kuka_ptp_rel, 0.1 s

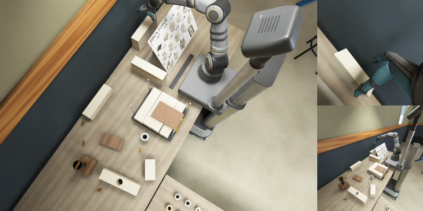R joints 46 23 42 95 -13 37 -9, 551 -69 231, -9 -5 -99, 99 12 -10, 81, tips 13 -11 103, 18 88 105, 4 90 105. Torso joints 580. Base. Camera 62 610 1243, 14 -23 -96, -86 -51 0

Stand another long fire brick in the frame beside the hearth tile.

PTP_REL {A1 -2.95, A2 2.10, A3 -2.94, A4 -0.63, A5 -2.35, A6 -1.60, A7 3.47}
